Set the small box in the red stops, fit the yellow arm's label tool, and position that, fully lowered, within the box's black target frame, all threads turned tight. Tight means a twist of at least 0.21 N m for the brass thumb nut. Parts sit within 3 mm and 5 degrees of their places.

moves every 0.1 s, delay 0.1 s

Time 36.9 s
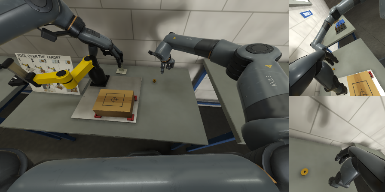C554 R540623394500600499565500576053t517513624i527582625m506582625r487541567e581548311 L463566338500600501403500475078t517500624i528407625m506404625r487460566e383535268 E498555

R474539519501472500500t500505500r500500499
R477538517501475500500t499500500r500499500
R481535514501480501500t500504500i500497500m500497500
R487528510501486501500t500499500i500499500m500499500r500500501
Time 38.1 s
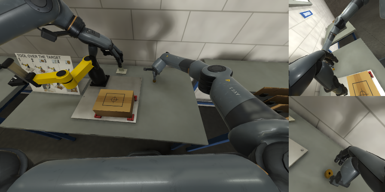C554 R525650405501600500516500599045t517516624i526577625m506578625r487540567e567566312 L463566338500600501403500475081t517502624i528405625m506404625r487460567e383535268 E498555

R499520496t500505500i499494500m500495500
R498523496t500504500i499494500m500495500
R499519497t500504500i499494500m500495500
R500511499t500504500i499494500m500495500
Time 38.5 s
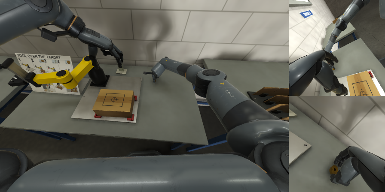C554 R525658403500600500516500599031t517522624i525569625m506571625r487540567e564570311 L463566338500600501403500475081t517502624i528405625m506404625r487460567e383535268 E498555

Rt500505500i499494500m500495500
R500501500t500505500i499493500m500495500
Rt500500499i500499499m500495500
Rm500495500
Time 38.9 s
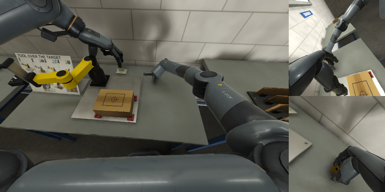C554 R525660403500600500516500599024t516524624i525564626m506565625r487540567e563571311 L463566338500600501403500475081t517502624i528405625m506404625r487460567e383535268 E498555

Rt501506499i500494499m500499500r500500499
Rt501511499i499492499m500499499r500500498
Rt501514498i499492499m500498498r500500497
Rm500497498r500500497
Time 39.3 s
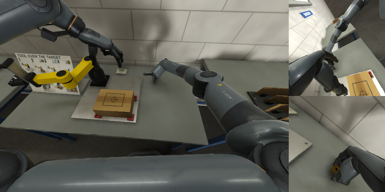C554 R525660403500600500516500599022t516524624i525563626m506563625r487540566e563571311 L463566338500600501403500475081t517502624i528405625m506404625r487460567e383535268 E498555

R500499500i499491497m500496498r500500497
R500494500r500500497
R500485500
R500471500r500500497
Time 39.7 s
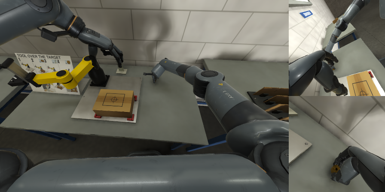C555 R525658403500600500516500599022t516525624i525563625m506563624r487540562e564571311 L463566338500600500403500475081t517502624i528405625m506404625r487460567e383535268 E498555

R501459500
R501449500t502513497r500500497
R500442500t502514497
R499440498499502501500t502516496i499490497m500495498r500501498
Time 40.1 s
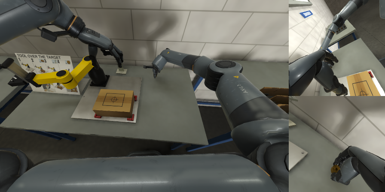C554 R525640403500600501516499599022t516525624i525563625m506563624r487540559e571561313 L463566338500600500403500475081t517502624i528405625m506404625r487460567e383535268 E498555

R499440494499505501500
R499442488499510500500t503515496r500501499
R499442483499516500500r500501499e508472498
R498444478499521500500e504472497 Le501496500
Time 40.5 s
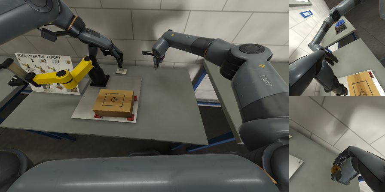C554 R525615400499600500526500597021t516525624i525563625m506563624r487542557e578547312 L463566338500600500403500475081t517502624i528405625m506404625r487460567e383535268 E498555

R497445474499524500500
R497445472499526500500
R497447472499526499500
R498452474499523499500
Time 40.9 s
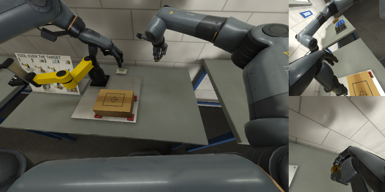C554 R524592389499600500558500581021t517525624i525563625m506563624r487542557e579535311 L463566338500600500403500475081t517502624i528405625m506404625r487460567e383534268 E498555

R498459478499520500500
R499470484499515500500
R499481490499509500500
R499491495499505500500
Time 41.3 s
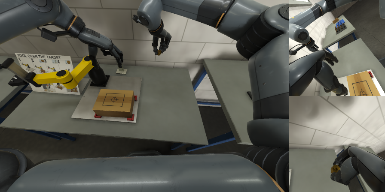C554 R523577381499600500577500564021t517525624i525563625m506563624r487542557e576527310 L463566338500600501403500475081t517502624i528405625m506404625r487460567e383534268 E498555

hold
hold
hold
hold
B500500497
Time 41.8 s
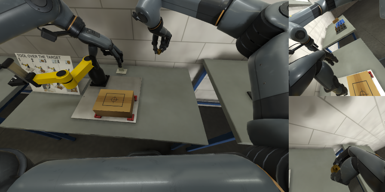C554 R523575380499600500579501562021t517525624i525563625m506563624r487542557e575526310 L463566338500600501403500475081t517502624i528405625m506404625r487460567e383534268 E498555

B500500492
B500500485
B500500478
R502500500 L502500500 B500500472
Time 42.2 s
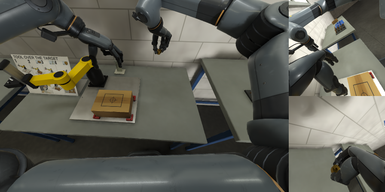C554 R523575380499600500579501562021t517525624i525563625m506563624r487542557e574526310 L463566338500600501403500475081t517502624i528405625m506404625r487460567e383534267 E498555

B500500467
L502499500 B500500462
L501499500 B500500457
R501499500 B500500452
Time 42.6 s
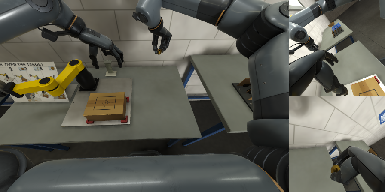C554 R523575380499600500579501562021t517525624i525563625m506563624r487542557e574526311 L463566338500600501403500475081t517502624i528405625m506404625r487460567e382534266 E498555

B500500447
L501500500 B500500442
R501500499 B500500437
B500500433
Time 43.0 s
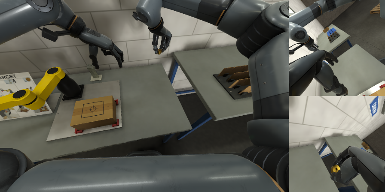C554 R524575380499600500579501562021t517525624i525563625m506563624r487542557e573526311 L463566338500600501403500475081t517502624i528405625m506404625r487460567e382534266 E498555

B500500430
R501499500 B500500426
B500500423
B500500420
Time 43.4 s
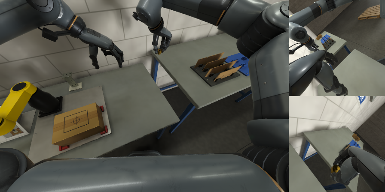C554 R524575380499600499579501562021t517525624i525563625m506563624r487542557e573526312 L463566338500600500403500475081t517502624i528405625m506404625r487460567e382534265 E498555

R501500499 B500500417
B500500415
B500500414
B500500413
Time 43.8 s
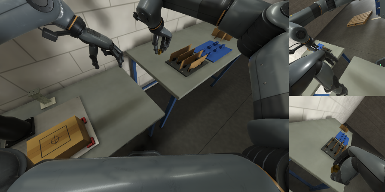C555 R524575380499600500579501562021t517525624i525563625m506563624r487542557e573526312 L463566338500600500403500475081t517502624i528405625m506404625r487460567e382534265 E498555

B500500412
B500500412
B500500412
L501499499 B500500412
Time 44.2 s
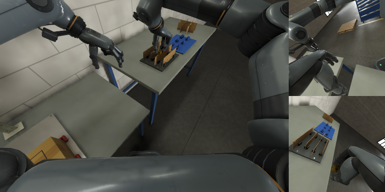C555 R524575380499600499579501562021t517525624i525563625m506563624r487542557e572526312 L463566338500600500403500475081t517502624i528405625m506404625r487460567e382534264 E498555

B500500413
B500500416
B500500417
B500500419
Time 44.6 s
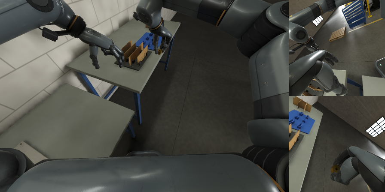C555 R524575380499600499579501562021t517525624i525563625m506563624r487542557e573526312 L463566338500600500403500475081t517502624i528405625m506404625r487460567e382534265 E498555

B500500422
B500500425
B500500429
B500500432
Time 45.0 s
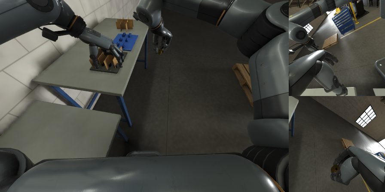C555 R524575380499600499579501562021t517525624i525563625m506563624r487542557e573526311 L463566338500600500403500475081t517502624i528405625m506404625r487460567e382534265 E498555

L499500500 B500500436
B500500441
R499499500 B500500446
B500500451
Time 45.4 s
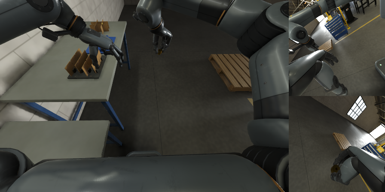C554 R524575380499600500579501562021t517525624i525563625m506563624r487542557e573526311 L463566338500600500403500475081t517502624i528405625m506404625r487460567e382534266 E498555

L499500499 B500500456
B500500462
Rt501515497m500496499r500501500 B500500467
R499500499 B500500473
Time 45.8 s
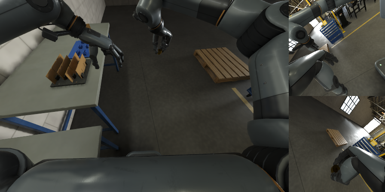C554 R524575380499600500579501562021t517525624i525563625m506563624r487542557e574526311 L463566338500600500403500475081t517502624i528405625m506404625r487460567e382534267 E498555

B500500478
L499500499 B500500484
R498499500 B500500490
hold
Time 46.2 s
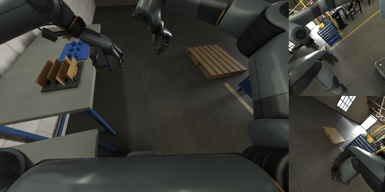C554 R524575380499600500579501562021t516525624i525563625m506563624r486543557e575526310 L463566338500600501403500475081t517502624i528405625m506404625r487460567e383534268 E498555

B496500500
B488500501
B479500501
B470500501
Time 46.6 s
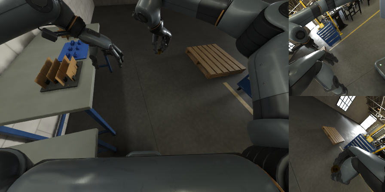C555 R523576380499600499579501562021t516525624i525563625m506563624r486543557e575525310 L463566338500600500403500475081t517502624i528405625m506404625r487460567e383534268 E498555

B462500500
L500498497 B455500500
B449500500
Rt503515496 B443500501
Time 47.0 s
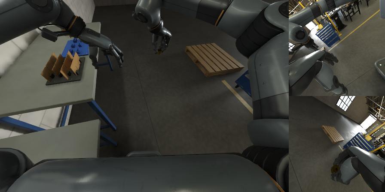C555 R523575380499600499579501562021t516525624i525563625m506563624r486543557e575526312 L463566338500600500403500475081t517502624i528405625m506404625r487460567e383534271 E498555

B438500501
B434500500
B431500500
B429500500
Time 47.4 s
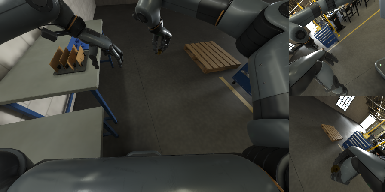C555 R523575380499600499579501562021t516525624i525563625m506563624r486543557e575526314 L463566338500600500403500475081t517502624i528405625m506404625r487460567e383534272 E498555

B429500501
B429500501
B431500501
B433500500
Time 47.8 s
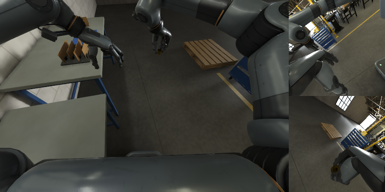C554 R523575380499600500579501562021t516525624i525563625m506563624r486543557e575526314 L463566338500600501403500475081t517502624i528405625m506404625r487460567e383534272 E498555

B437500500
B442500500
B448500500
B454500500
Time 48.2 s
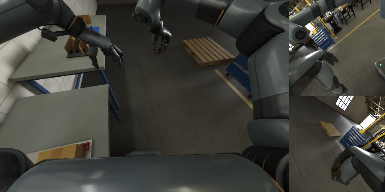C554 R523575380499600500579501562021t516525624i525563625m506563624r486543557e575526313 L463566338500600501403500475081t517502624i528405625m506404625r487460567e383534272 E498555

B461500500
B469500500
B478500500
B487500500
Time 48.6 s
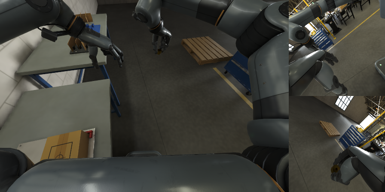C554 R523575380499600500579501562021t516525624i525563625m506563624r486543557e575526312 L463566338500600501403500475081t517502624i528405625m506404625r487460567e383534270 E498555

B495500501
B499500508
B500500520
R499500500 L499500499 B501500535
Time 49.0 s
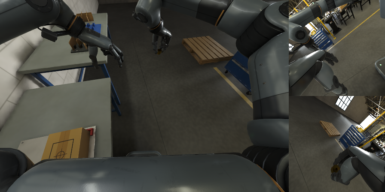C555 R523575380499600500579501562021t516525624i525563625m506563624r486543557e575526309 L463566338500600500403500475081t517502624i528405625m506404625r487460567e383534269 E498555

L497499498 B501500547
R496499498500499499500 B500500558
L498500499 B499500566
R499499500 L499500499 B500500572
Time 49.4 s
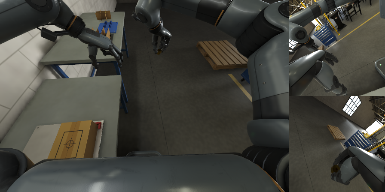C555 R523575380500600499578501562021t516525624i525563625m506563624r486543557e577526308 L462566338500600500403500475081t517502624i528405625m506404625r487460567e384534271 E498555

B500500576
L500500499500499500500 B500500577
R499500499 B500500577
B500500574
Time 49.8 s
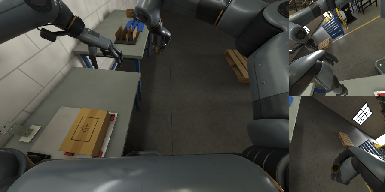C555 R523575380500600499578501562021t516525624i525563625m506563624r486543557e577526308 L462566338500600500403500474081t517502624i528405625m506404625r487460567e384534271 E498555

B500500568
L501499500 B500500560
R502499500 B500500550
B500500539
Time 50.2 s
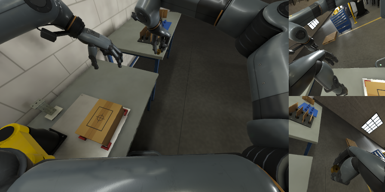C554 R523575380500600499578500562021t516525624i525563625m506563624r486543557e576526309 L462566338500600500403500474081t517502624i528405625m506404625r487460567e384534270 E498555

R503500500 L502500500 B500500526
L502500500500501500500 B500500512
R503500500t504515496 L503500500
hold
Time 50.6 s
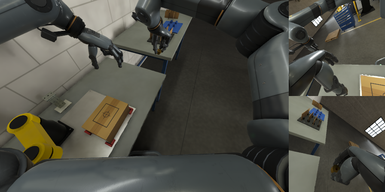C554 R523575380500600499578500562021t516525624i525563625m506563624r486543557e575526310 L463566338500600501403500475081t517502624i528405625m506404625r487460567e383534268 E498555

hold
hold
hold
hold
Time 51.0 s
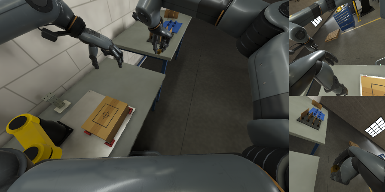C554 R523575380500600499578501562021t518525624i525564625m506563624r486543557e575526310 L463566338500600500403500475081t517502624i528405625m506404625r487460567e383534268 E498555

Rt501515497i499489497
hold
hold
Rt501513497i499490497m500497499
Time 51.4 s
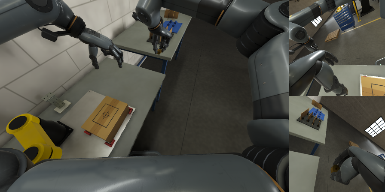C554 R523575380500600499578501562021t517525624i525564626m506563624r486543557e575526310 L463566338500600500403500475081t517502624i528405625m506404625r487460567e383534268 E498555

E512494
E539482
E573467
E601455
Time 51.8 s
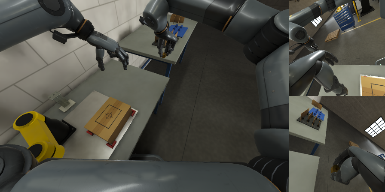C552 R536576377500600499583501556021t517525624i525564626m506563625r486543557e581526303 L472567341500600500401500483081t517502624i528405625m506404625r487460567e387535278 E503553

E612450
E603453
E576466
hold
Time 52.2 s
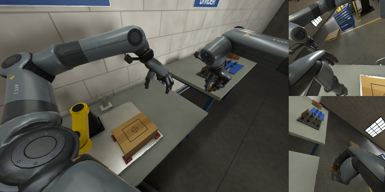C541 R596580346500600500599501514021t517525624i525564626m506563625r486543557e605531260 L523571341500600500404500528081t517502624i528405625m506404625r487460567e419539321 E529541

hold
hold
hold
hold
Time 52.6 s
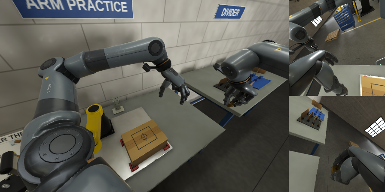C538 R608581336499600500600501504021t517525624i525564626m506563625r486543557e608531249 L534572338500600500407500537081t517502624i528405625m506404625r487460567e429540329 E535539

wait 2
Rt501511498i499491498 L495502504500499500500
L488504509500497500500
Ri499491497 L478507516500494500500
L469510522500492500500
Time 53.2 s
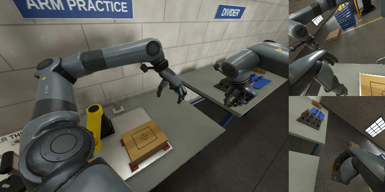C538 R608581336499600500600501504022t516525624i525563626m506563625r486543557e607532249 L531573341500600500406500534081t517502624i528405625m506404625r487460567e426539328 E535539

L460514528499490500500
L455516533499488500500
L454516535500487500500
L454516535500488500500
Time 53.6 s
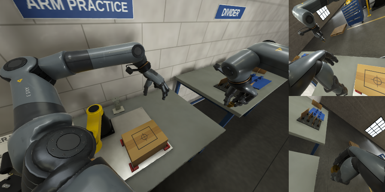C538 R608581336499600500600501504022t516525624i525563625m506563625r486543557e608532249 L513579353501600500402501519081t517502624i528405625m506404625r487460567e415536318 E535539

L454516534500488500500
L454516535500488501500
L454516535499488501500
L454517535499488500500
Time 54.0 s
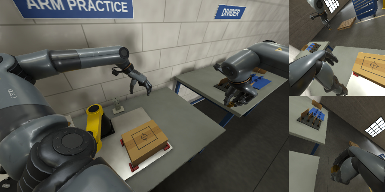C538 R608581336499600500600501504022t516525624i525563625m506563625r486543557e608532249 L493586369500600500400500501081t517502624i528405625m506404625r487460567e409531309 E535539

L454517535500487500500
L454516535501487500500
L455516535500488501500
L454516536500488501500
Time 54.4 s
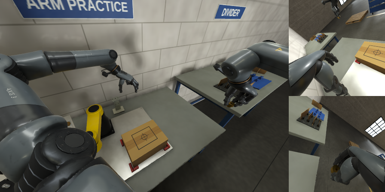C538 R608581336499600500600501504022t516525624i525563625m506563625r486543557e608532249 L472593384501600500402501482081t517502624i528405625m506404625r487460567e408529306 E535539

L455516536500488500500
L454517535500487500500
L457519533500488501500
L461524530501489501500
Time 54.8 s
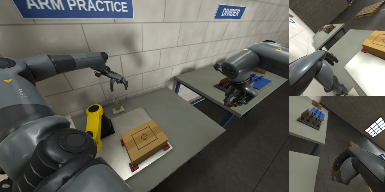C538 R608581336499600500600501504022t516525624i525563625m506563625r486543557e608531248 L452600398500600500407500464081t517502624i528405625m506404625r487460567e408533309 E535539

L470532523501492500500
L479538516500494500500
L489542509e508515513
L497541504501499500500e507513510
